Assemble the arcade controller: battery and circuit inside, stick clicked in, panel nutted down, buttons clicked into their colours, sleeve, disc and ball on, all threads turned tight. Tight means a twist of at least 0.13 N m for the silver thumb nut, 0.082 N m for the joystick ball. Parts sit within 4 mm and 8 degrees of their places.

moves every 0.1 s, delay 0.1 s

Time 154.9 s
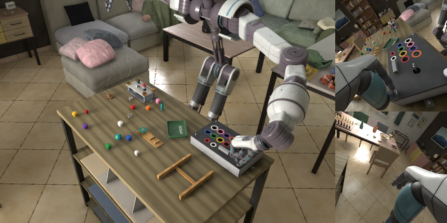C537 R424636715500600500403500477119t521486652i530630654m506630655e467631825 L574721455499600501575501434000t522452650i526431653m509445580e637643530

L502506499500515499500m500499499
L502506499500510499500
hold
hold
L501501499500500500500
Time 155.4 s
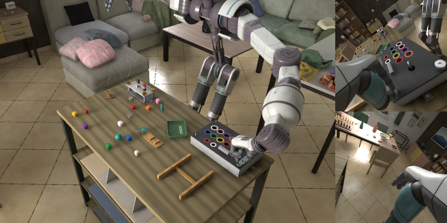C537 R424636715500600500403500477119t521486652i530630654m506630655e466631825 L574721455499600501564502424000t522452650i526431653m508444579e631644529

hold
hold
hold
L500500500500500500500
hold
hold
